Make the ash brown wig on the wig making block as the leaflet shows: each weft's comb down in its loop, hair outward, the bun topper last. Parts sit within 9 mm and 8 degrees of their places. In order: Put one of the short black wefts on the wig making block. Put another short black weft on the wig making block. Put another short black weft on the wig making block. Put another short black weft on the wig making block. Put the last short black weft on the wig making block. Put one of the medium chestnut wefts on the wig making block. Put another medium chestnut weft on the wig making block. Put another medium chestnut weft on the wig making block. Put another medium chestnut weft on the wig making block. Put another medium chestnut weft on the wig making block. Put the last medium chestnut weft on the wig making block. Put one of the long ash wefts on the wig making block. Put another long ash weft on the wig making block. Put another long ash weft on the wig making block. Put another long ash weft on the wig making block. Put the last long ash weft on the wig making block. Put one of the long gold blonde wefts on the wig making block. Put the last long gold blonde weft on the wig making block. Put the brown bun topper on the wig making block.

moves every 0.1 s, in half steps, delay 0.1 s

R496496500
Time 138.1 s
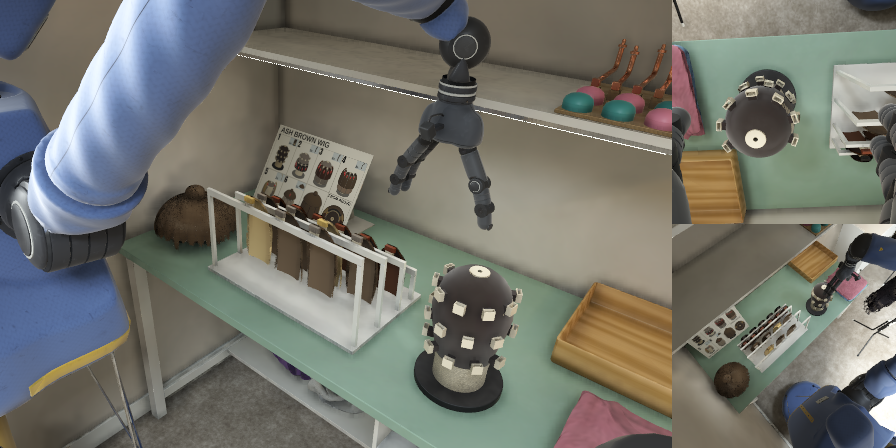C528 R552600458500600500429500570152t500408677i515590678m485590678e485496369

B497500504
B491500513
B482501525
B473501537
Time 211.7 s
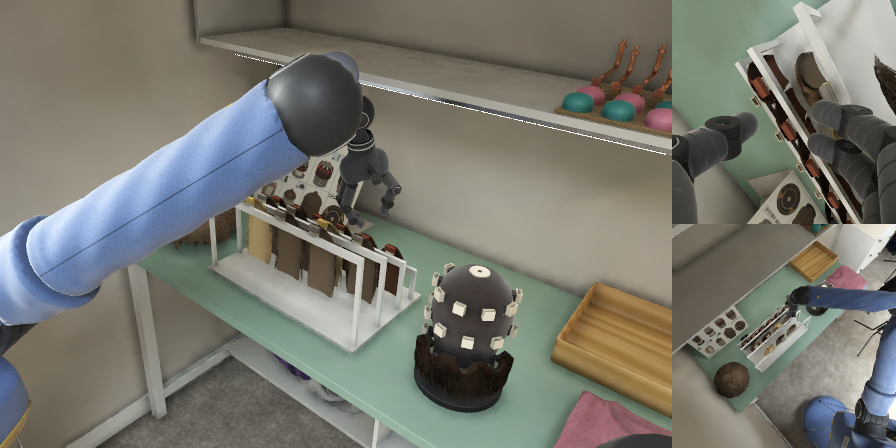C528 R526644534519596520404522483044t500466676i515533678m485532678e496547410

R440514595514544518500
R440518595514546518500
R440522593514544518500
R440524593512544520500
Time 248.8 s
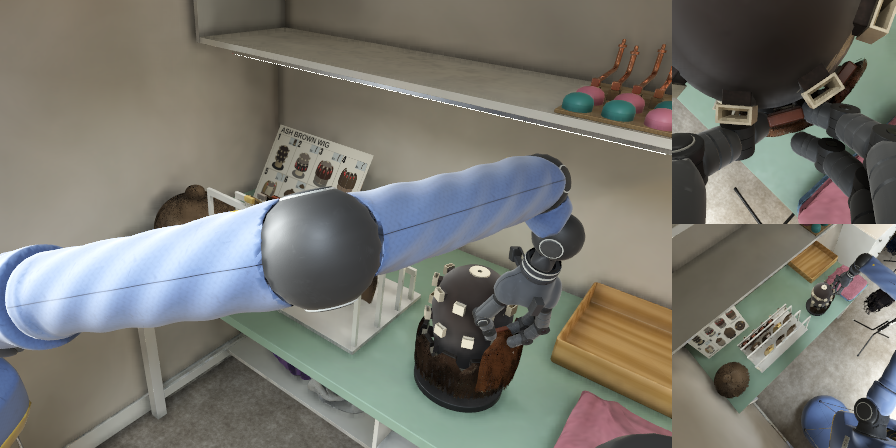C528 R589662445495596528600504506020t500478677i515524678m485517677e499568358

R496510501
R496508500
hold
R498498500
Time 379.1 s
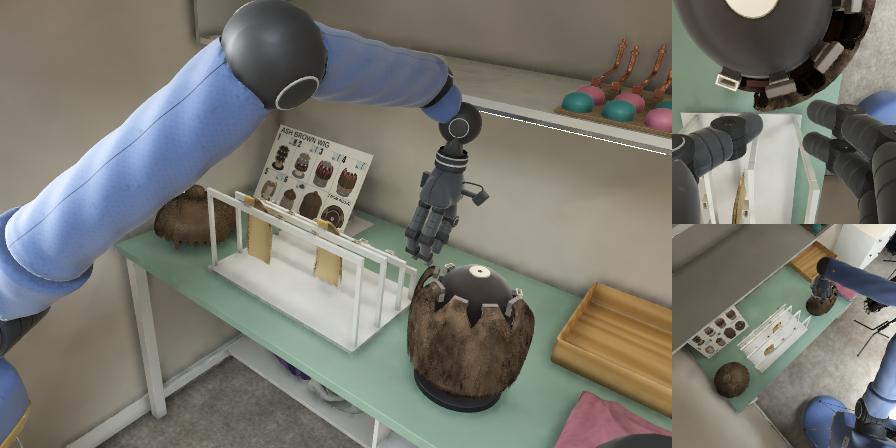C528 R556638480492600498437493423035t500471676i515528678m485528678e484531401

R489496511500510498500t500495500i500504500m500505500
R477496521500520498500
R468498532502528496500t500496500
R463502542502534496500
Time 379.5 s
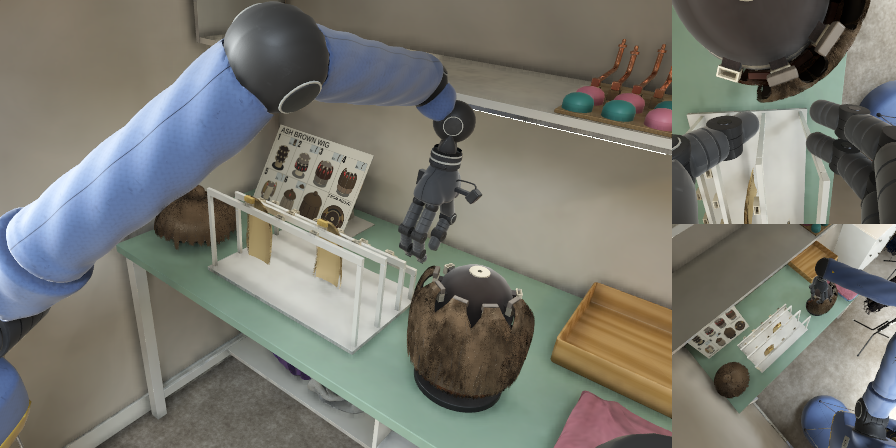C528 R552638485493600499427494432043t500466676i515532678m485532678e485533400

R453502551502542496500
R449500558503548494500e513516506
R446500560503552494500e506506513
R442500559504552497500e513514512
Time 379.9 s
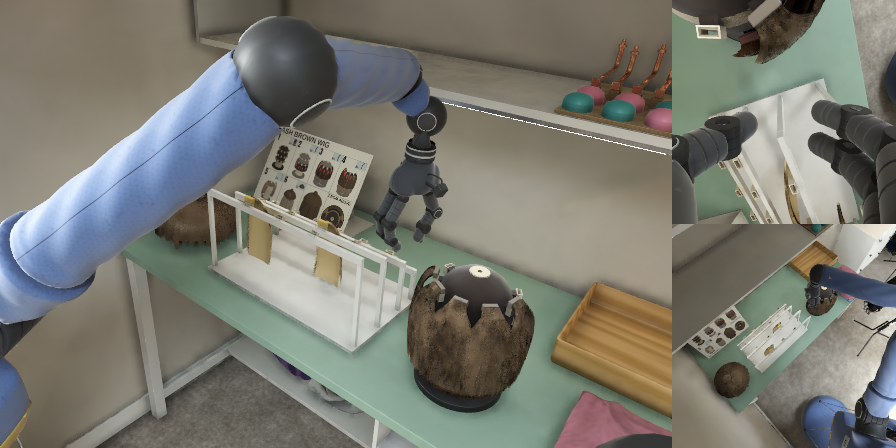C528 R542639498498600502408499462044t500466676i515532678m485533678e487535400

R445502556506550497500e521526507
R449502552506548499500
R451500552508548499500
R449500552508548499500
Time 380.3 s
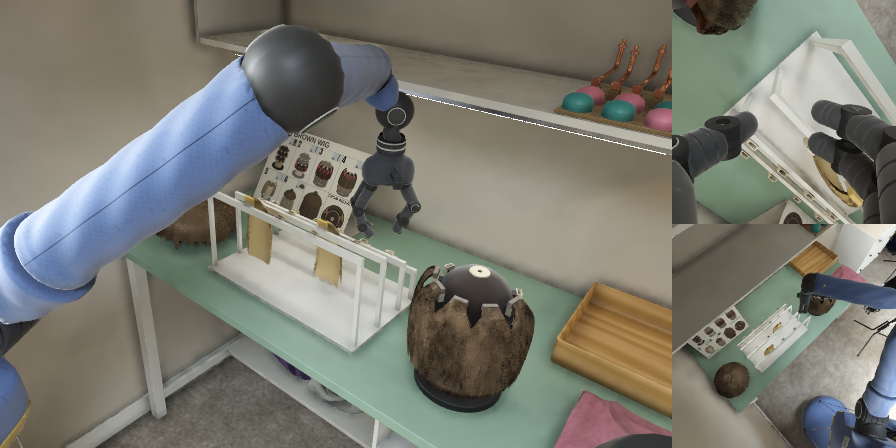C528 R532640510501600506400501498044t500466676i515532678m485533678e490539401

R447500552508546499500
R447500552510546499500
R449500550512548499500
R450500548512548501500
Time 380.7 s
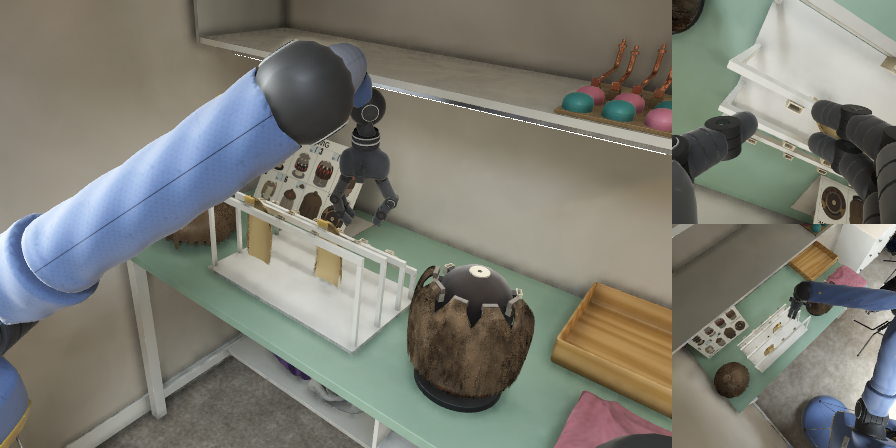C528 R521641522506599512406501533044t500466676i515532678m485533678e493543404

R447502550512548501500
R447502550514546502500
R448502548516546502500
R450502544516544502500
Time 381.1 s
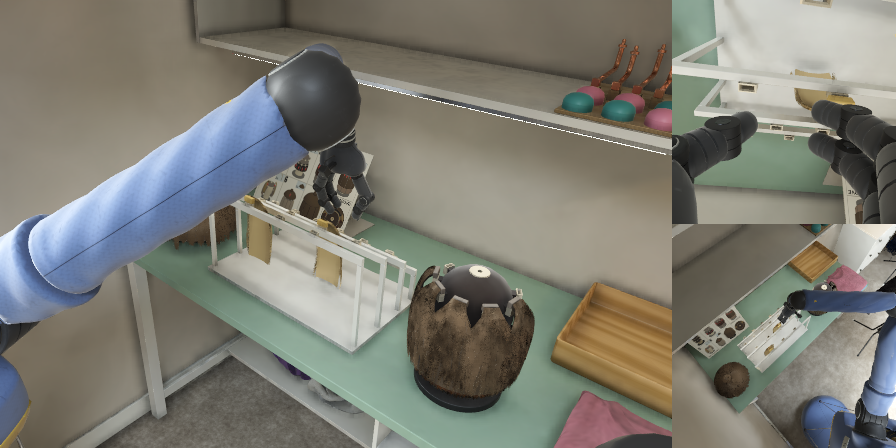C528 R510642533510598518424496564044t500466676i515532678m485533678e495546408

R457502539514538504500
R462502532512530503500
R471502523510522503500
R478502515508516503500
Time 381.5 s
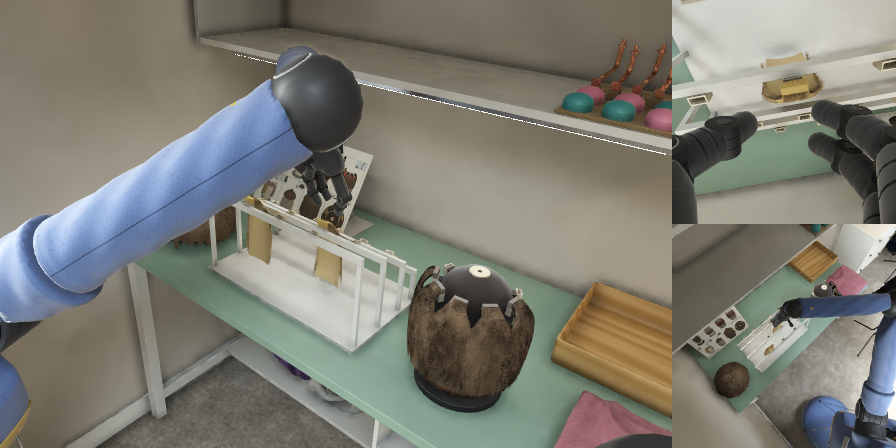C528 R503643541513596523441489580044t500466676i515532678m485533678e496548412

R489500507506508501500
hold
hold
R498512498t500504500i500497500m500496500
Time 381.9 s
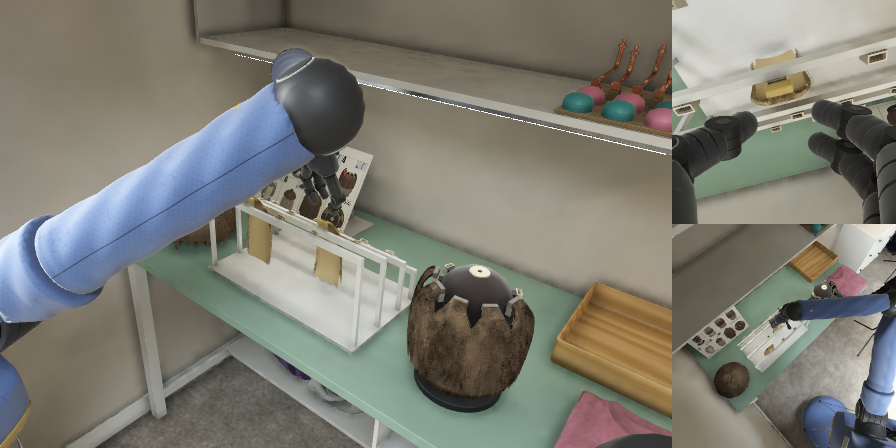C528 R502644542514596525444487582044t500466676i515532678m485533678e497549412

R498528500t500502500m500498500
R498536498t500503500i500497500m500497500
R498534498500500502500t500502500i500498500
R498530498t500505499i500496499m500496499
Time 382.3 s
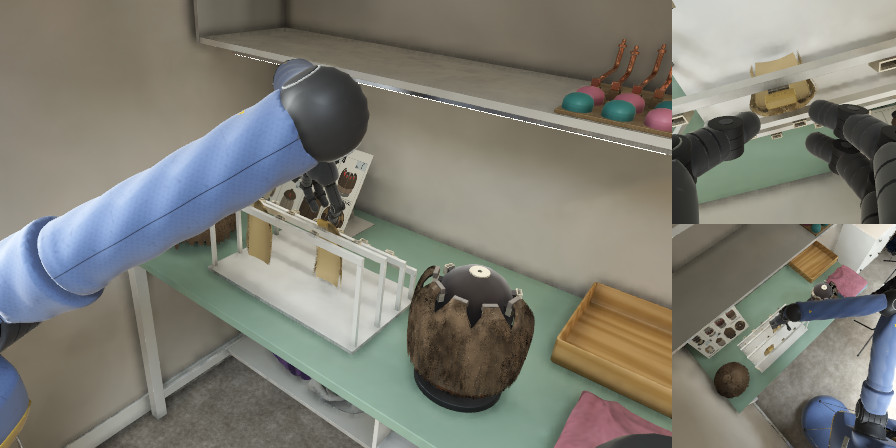C528 R502651542513596525444486582038t500469676i515529678m485530678e499552413

R498524498t500501500i500498500m500499500
R496516498t500499500i500501500
R496510498
R498504498
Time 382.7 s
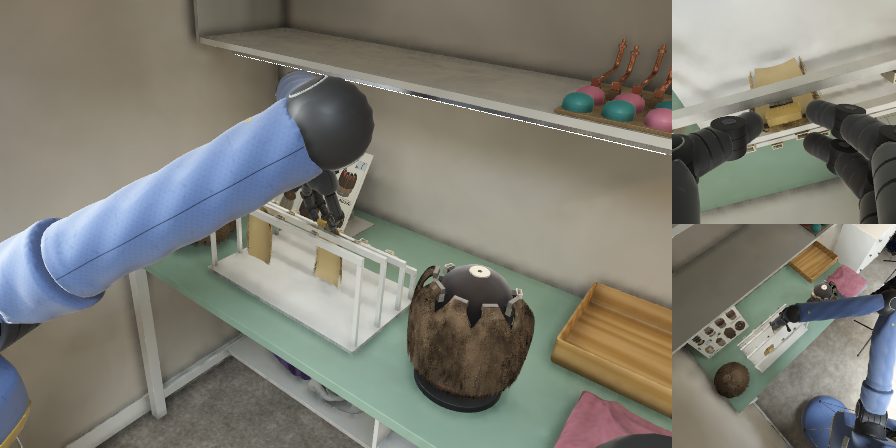C528 R502656542513596525444486582036t500470676i515529678m485529678e500554413

R498500498
Rt500503500i500496500m500496500
Rt500509500i500495500
Rt500504500m500496500
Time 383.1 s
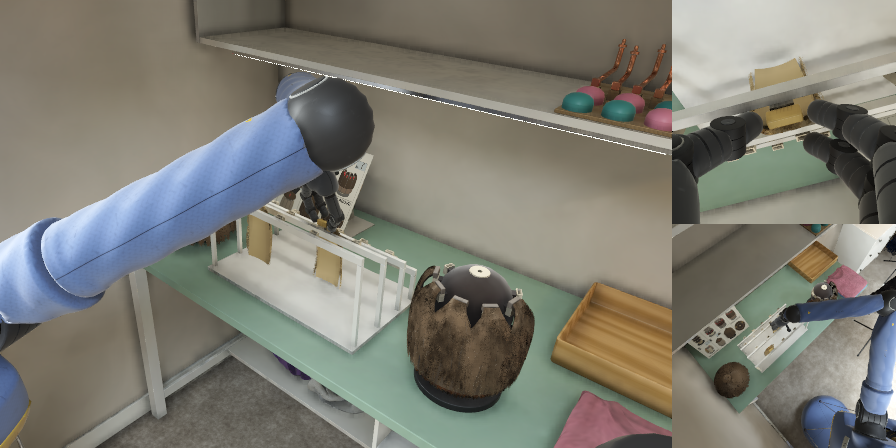C528 R502656542513596525444486582031t500473676i515527678m485526678e500555414

Rt500504500i500495500m500496500
Rt500499500i500495500m500496500
Ri500499500m500496500
Rt500501500i500499500m500500499
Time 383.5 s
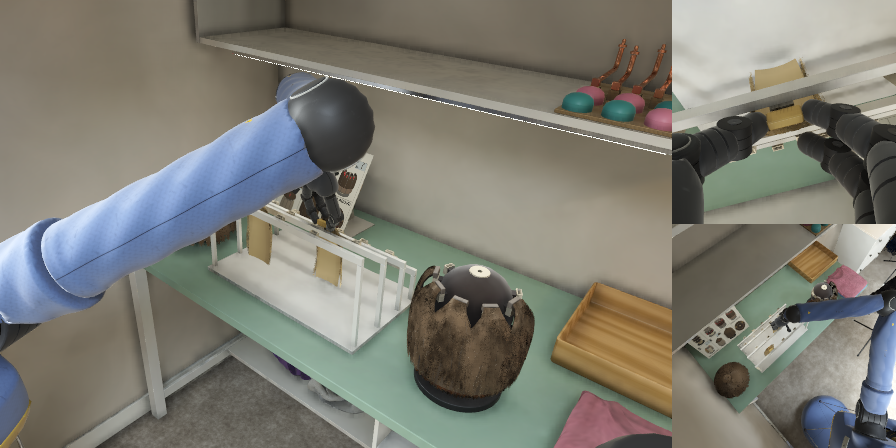C528 R502656542513596525444486582025t500475676i515523678m485522678e500555413

Rt500505499i500498499m500499499
Rt500508498i500495498m500497499
Ri500494498
Rt500507498i500493498m500496499
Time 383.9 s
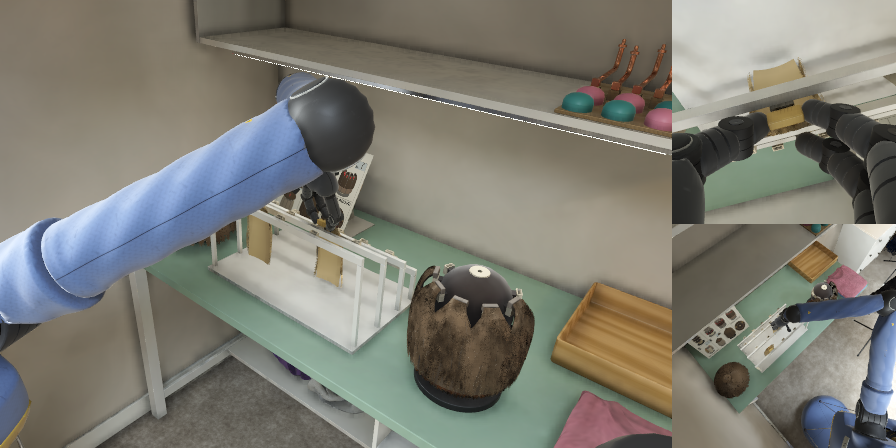C528 R502656542513596525444486582022t500478676i515524678m485520677e500555413

Ri500492498
hold
hold
R498486498m500499500
R498474498
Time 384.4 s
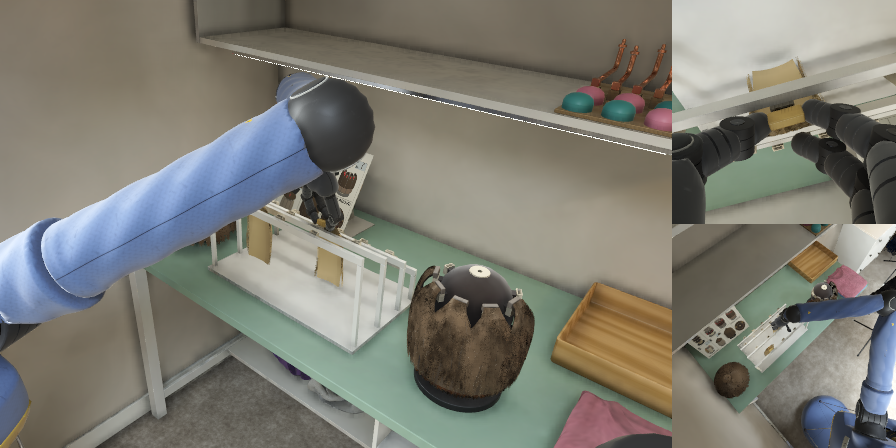C528 R502656542513596525444486582020t500478676i515524678m485517676e500554413

R496460500
R500450498
R519446490496496498500
R541446481490490497500
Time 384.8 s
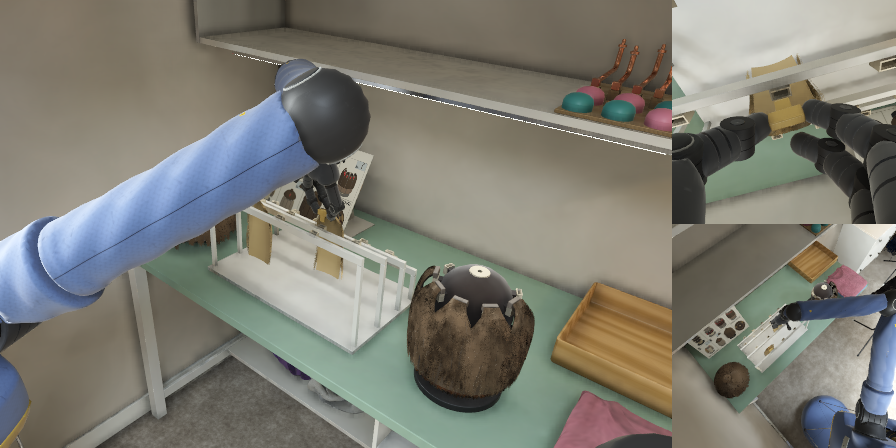C528 R504646541513596524443487581020t500478676i515524678m485517676e498550412

R562446469486486496500
R578446459484482496500
R591444449482476496500
R600444444482472496500e467458508
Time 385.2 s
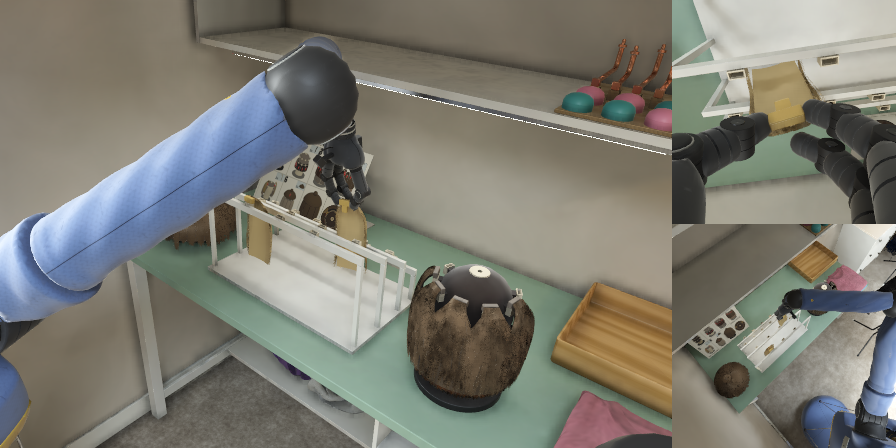C528 R520636533512598515432497573020t500478676i515524678m485517676e493543411

R602452444484466496500e454442514
R597464446484460496500e459450519
R589478448488452497500e477474519
R576498455490450501500
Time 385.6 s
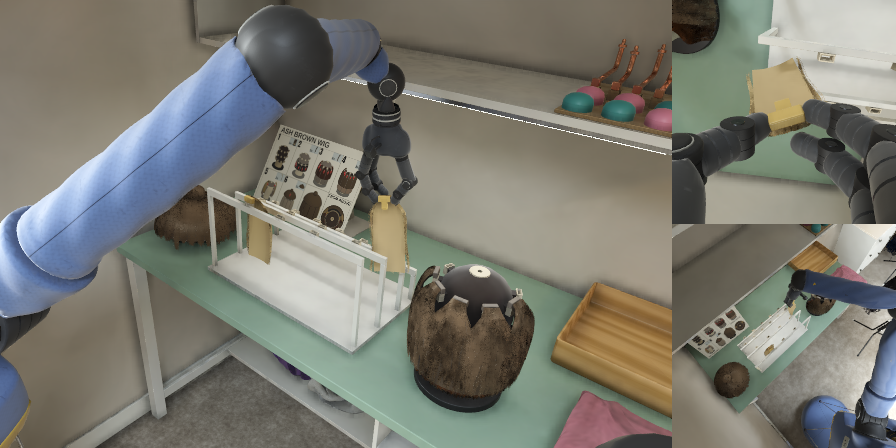C528 R541629522510599509413504549020t500478676i515524678m485517676e485533412

R566508456492450503500
R553514460493448505500e512516518
R541516461495448507500
R533516460495450509500
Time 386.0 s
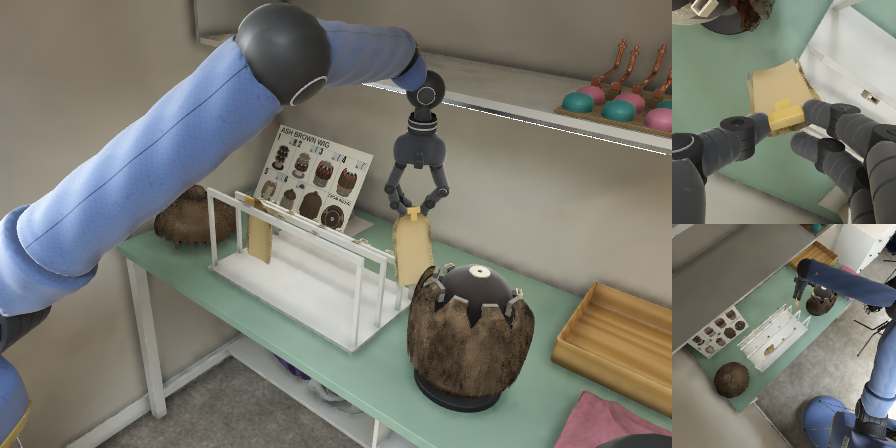C528 R554632513502600506401501512020t500478676i515524678m485517676e486534415

R529514459497452510500
R527512459497458510500
R528510453497472506500i500491497
R528508451500484502500
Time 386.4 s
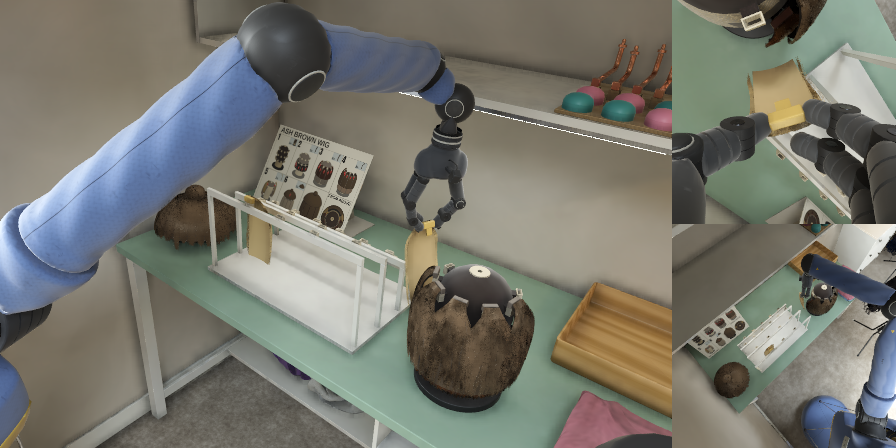C528 R560636504493600503402494482020t500478676i515524678m485517676e485534419

R527508447
R526506449
R521504460
R514502471
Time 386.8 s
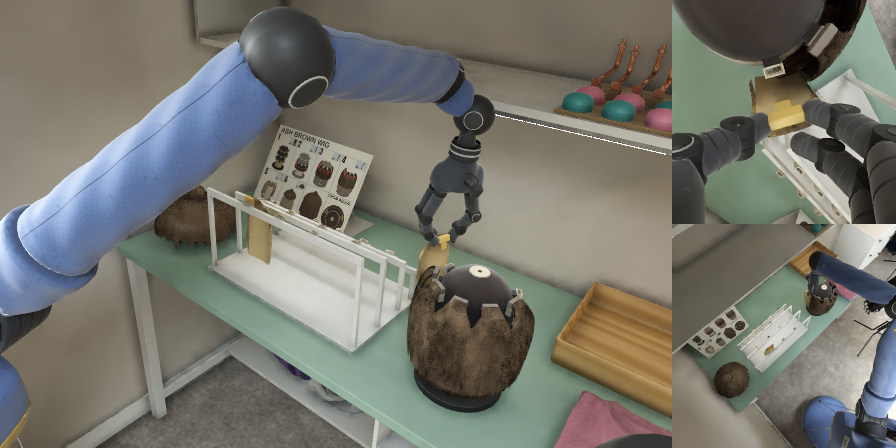C528 R566638494493600504403494479020t500478676i515524678m485517676e486535414

R506500485
hold
hold
R496496498
hold
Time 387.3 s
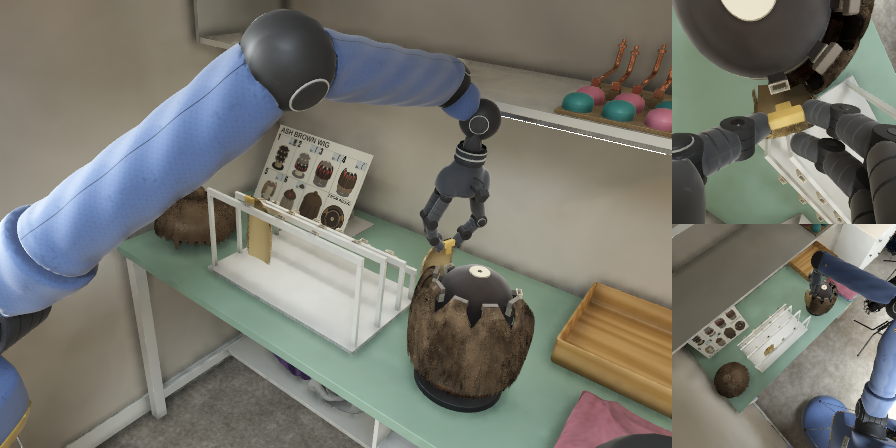C528 R568638492493600503402494479020t500478676i515524678m485517676e486535413

R496496498500500502500
R499500496
R503508490500498500500
R504512486
R503512488
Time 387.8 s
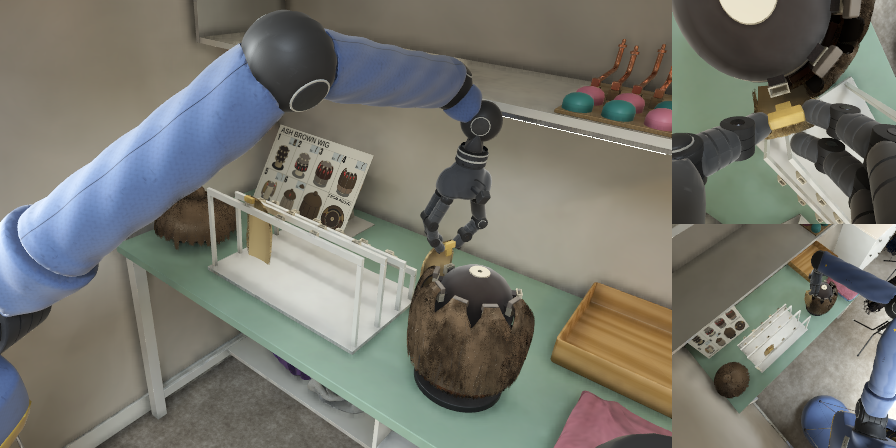C528 R568640491492600503403493478020t500478676i515524678m485517676e487536413

R501510492
R499510496
R496510498
R496512498
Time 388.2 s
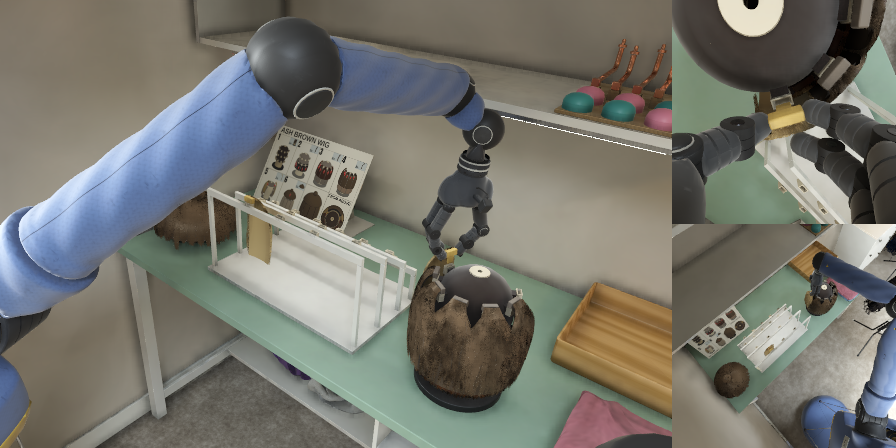C528 R569643490492600503403493478020t500478676i515524678m485517676e489537412

R498512498
R498510498
R496510498
R496510498
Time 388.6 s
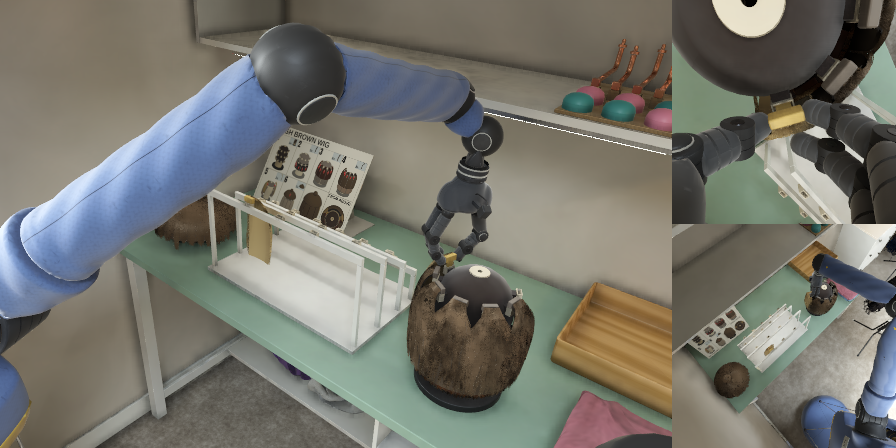C528 R569646490492600503403493478020t500478676i515524678m485517676e490539411

R498506498
hold
R496498498
hold
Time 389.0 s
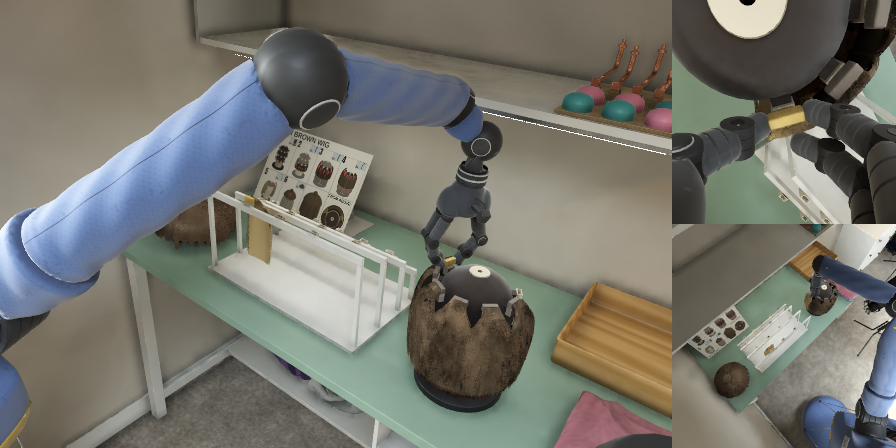C528 R569648490492600503403493478020t500478676i515523678m485517676e490540410

hold
Rt500503499i500495499
Rt500501500i500500501
Rt500498500i500502500m500502500
Rt500497500i500503500m500503500
Rt500496500i500504499m500505500
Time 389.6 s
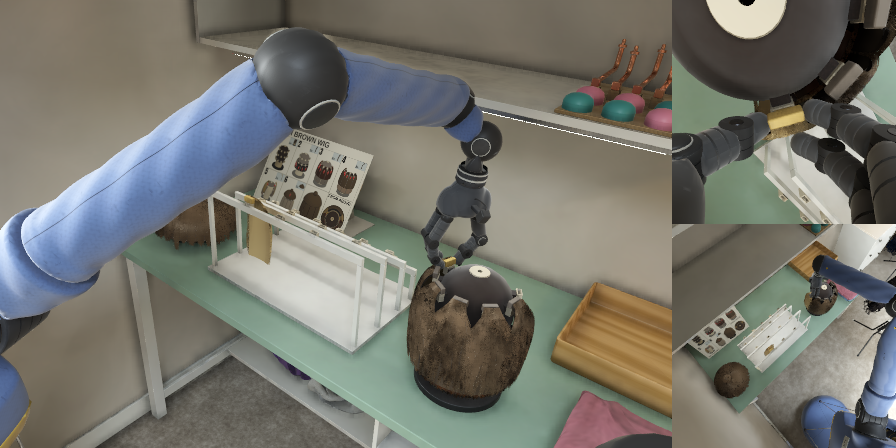C528 R569648490492600503403493478023t500476676i515525678m485518676e490540410

Rt500496500
Ri500502500m500505501
Rt500498500m500505501
R498490500t500498500m500505501
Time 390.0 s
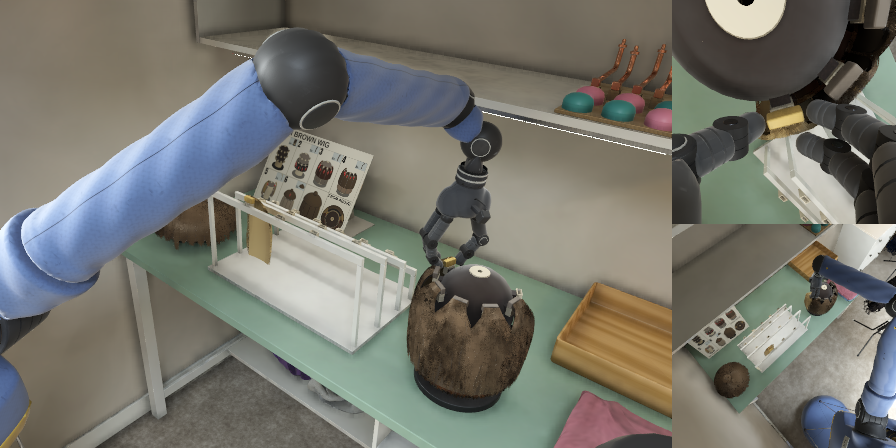C528 R569648490492600503403493478031t500472676i515528678m485523677e490540410

R498480500m500504501
R496472503m500503501
R493464507
R493462509
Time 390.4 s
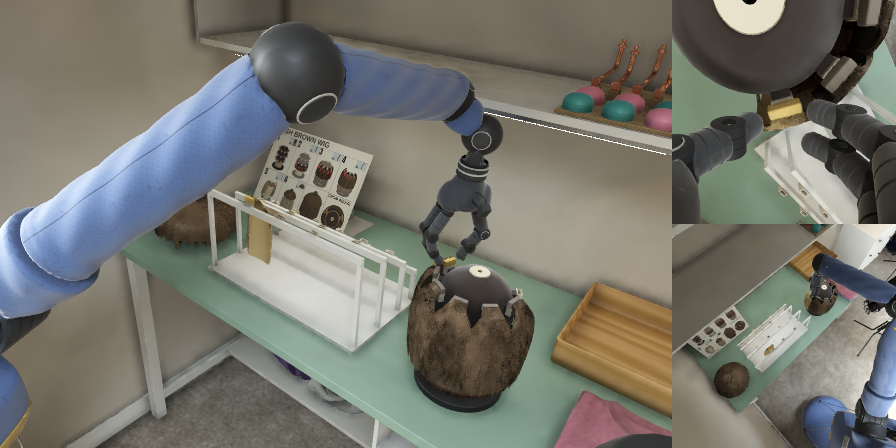C528 R569643491492600503403493478035t500471676i515529678m485527678e488537412

R493464509
R493472507
R496484503
hold
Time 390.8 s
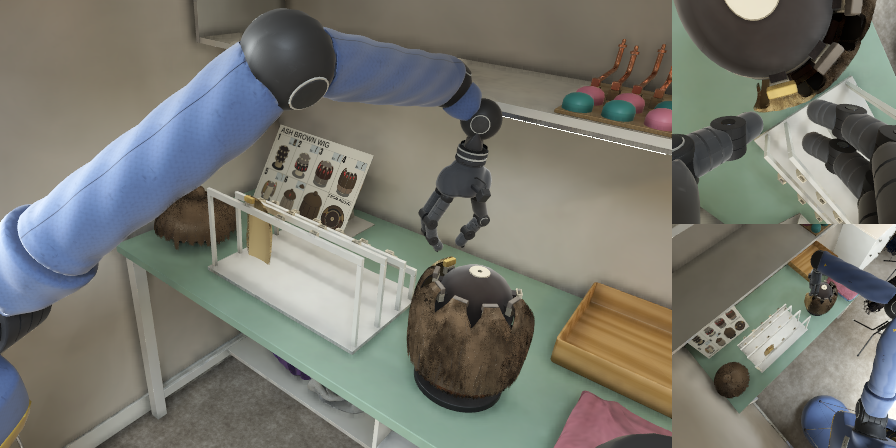C528 R568638493492600503403493478035t500471676i515529678m485527678e486535415

hold
hold
hold
R481494506500504500500t500495500i500504500m500505500
R464494516500510500500
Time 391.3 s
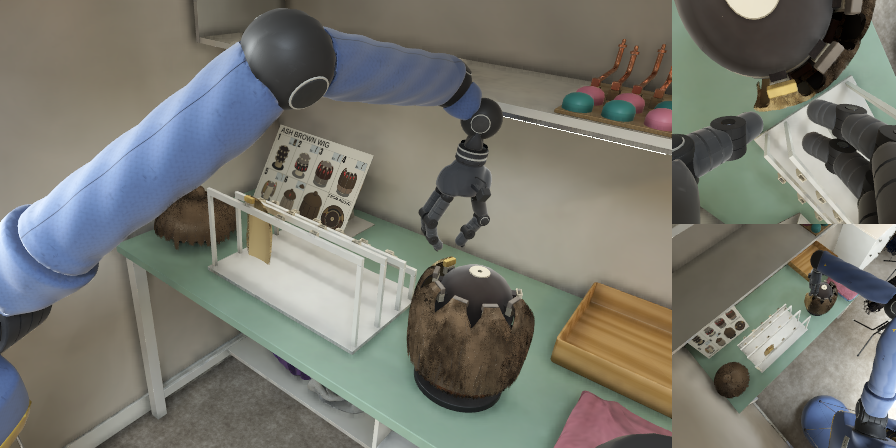C528 R567638493492600503402493479036t500470676i515529678m485528678e486535414

R448492526500516498500
R436492532500520498500
R423492539500522498500
R412492548500526498500
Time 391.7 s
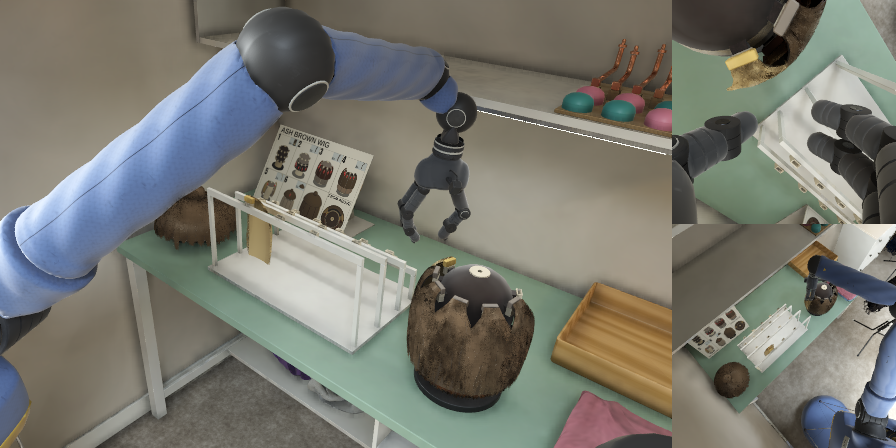C528 R554637500494600504400494493044t500466676i515532678m485532678e486534409

R399490554500530498500
R388490555500534498500
R384490556502534498500
R382488558504536499500
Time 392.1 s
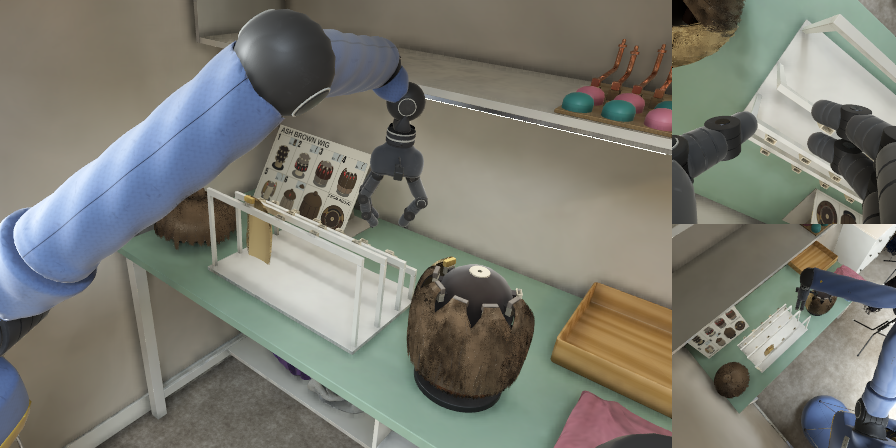C528 R531636513498600505402497518044t500466676i515532678m485532678e487535406

R384488556506536499500
R382490556506534499500
R380490556508534499500
R383490554510534499500
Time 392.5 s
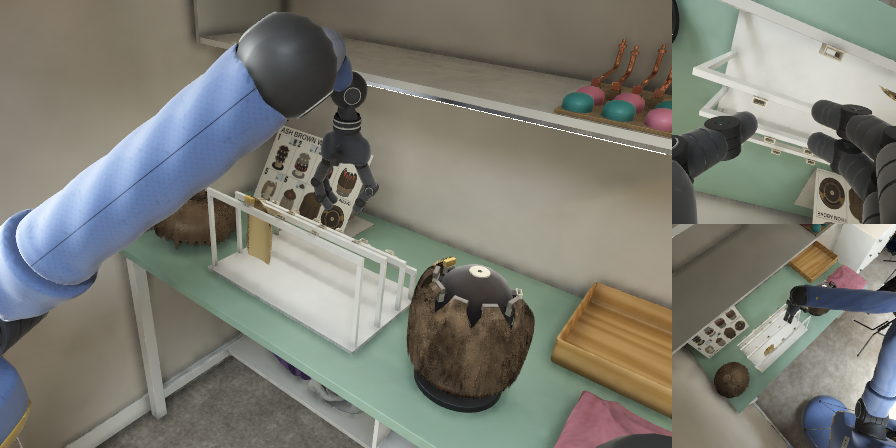C528 R506634526503600509410499543044t500466676i515532678m485532678e487535408

R383490552510534501500
R381490552512534501500
R383492550512534499500
R387492547512532499500
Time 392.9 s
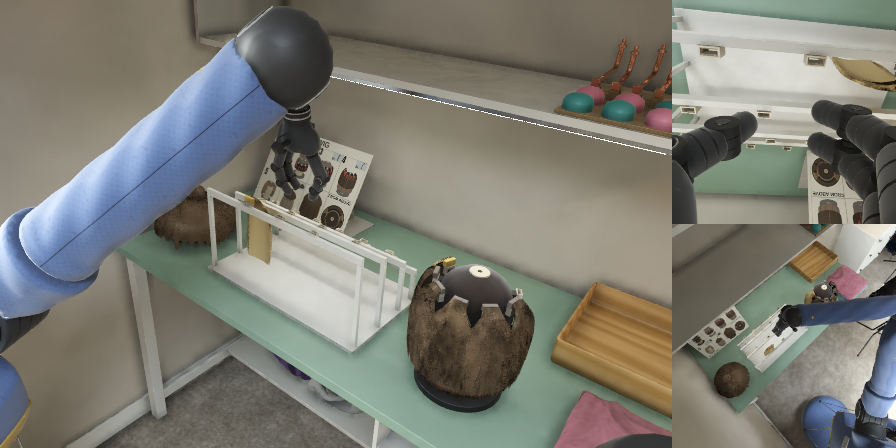C528 R481632537508598516424496565044t500466676i515532678m485532678e485533415

R398494542514528502500
R411494535514524504500
R426496529512520503500
R439498525510518501500
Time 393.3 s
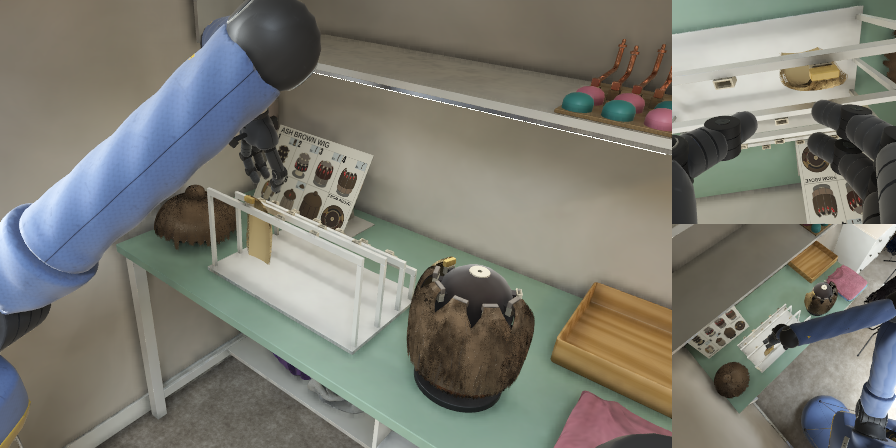C528 R461632546511597522438489578044t500466676i515532678m485532678e481530422

R454500516506512501500
R467498510506508503500
R483498504
R494498499
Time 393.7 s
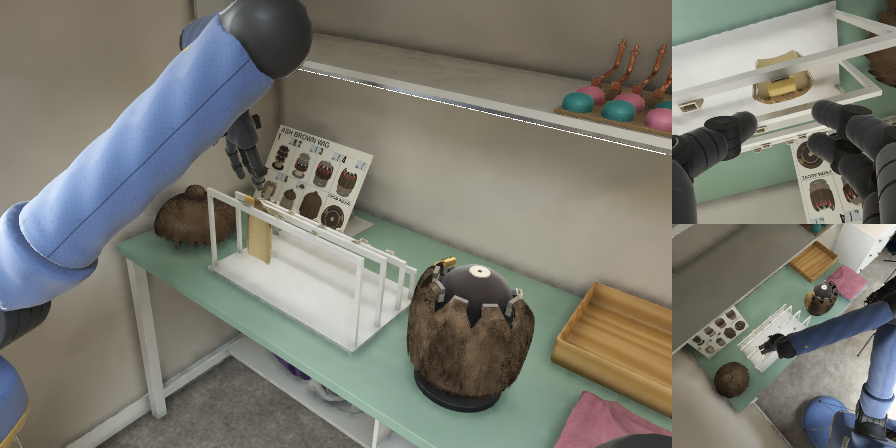C528 R454632549513596525444486582044t500466676i515532678m485532678e480529425

R498498500500500500500
hold
R496498500t500503500i500497500m500497500
R496512498t500502500i500498499m500499500
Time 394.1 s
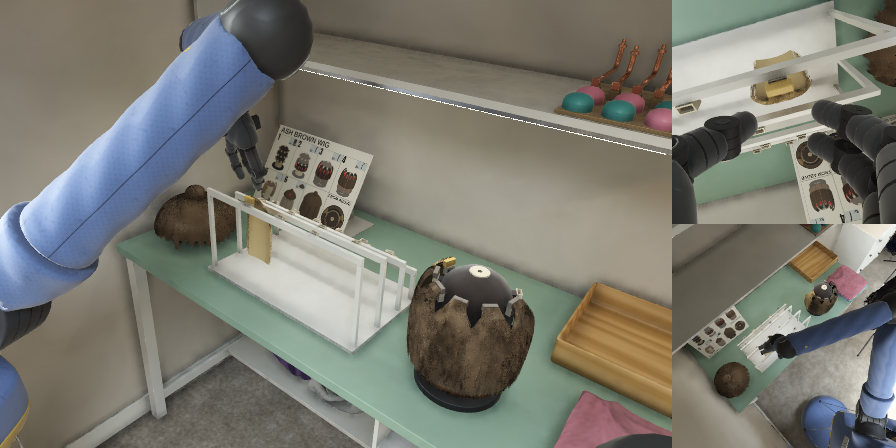C528 R454632549513596525444486582044t500466676i515532678m485532678e479529426

R498528500t500505499i500495499m500496499
R500538500500500498500t500500501i500499500m500500501
R500538500t500503500i500497500m500498500
R498532500t500500501i500500501
